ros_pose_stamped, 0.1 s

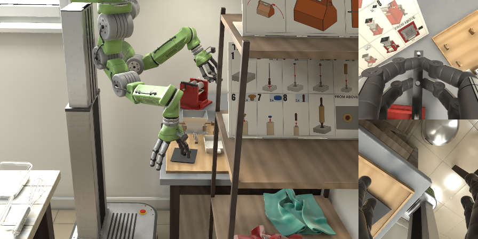R 315 -493 87, 0 0 -100, -76 -65 0, 126, tips 18 -74 147, 18 74 147, -18 74 147, -18 -74 147. L 526 125 221, 58 -17 -80, -50 -85 -18, 0, tips 18 6 141, 18 -4 139, -18 -12 145, -18 11 145. Base. Camera 337 -1911 869, 0 92 -40, 100 0 2
right_pose: {position: {x: 0.3146, y: -0.4933, z: 0.0870}, orientation: {x: 0.908, y: -0.419, z: 0.002, w: 0.000}}
right_gripper: {position: 0.1261}
right_thumb: {thumb_x: 0.0184, thumb_y: -0.0739, thumb_z: 0.1467}
right_index: {index_x: 0.0184, index_y: 0.0737, index_z: 0.1467}
right_middle: {middle_x: -0.0184, middle_y: 0.0737, middle_z: 0.1467}
right_ring: {ring_x: -0.0184, ring_y: -0.0737, ring_z: 0.1467}
left_pose: {position: {x: 0.5260, y: 0.1245, z: 0.2205}, orientation: {x: -0.907, y: 0.275, z: -0.319, w: 0.003}}
left_gripper: {position: 0.0000}
left_thumb: {thumb_x: 0.0184, thumb_y: 0.0057, thumb_z: 0.1406}
left_index: {index_x: 0.0184, index_y: -0.0037, index_z: 0.1394}
left_middle: {middle_x: -0.0184, middle_y: -0.0117, middle_z: 0.1450}
left_ring: {ring_x: -0.0184, ring_y: 0.0113, ring_z: 0.1447}
base: {forward: 0.0000, left: 0.0000, turn_left: 0.000}

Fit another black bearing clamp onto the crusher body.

right_index: {index_x: 0.0184, index_y: 0.0736, index_z: 0.1467}
right_middle: {middle_x: -0.0184, middle_y: 0.0736, middle_z: 0.1467}
right_ring: {ring_x: -0.0184, ring_y: -0.0736, ring_z: 0.1467}
left_pose: {position: {x: 0.5106, y: 0.1786, z: 0.2197}, orientation: {x: -0.914, y: 0.266, z: -0.305, w: 0.010}}
left_thumb: {thumb_x: 0.0184, thumb_y: 0.0027, thumb_z: 0.1386}
left_index: {index_x: 0.0184, index_y: 0.0022, index_z: 0.1364}
left_middle: {middle_x: -0.0184, middle_y: 0.0103, middle_z: 0.1340}
left_ring: {ring_x: -0.0184, ring_y: -0.0097, ring_z: 0.1347}
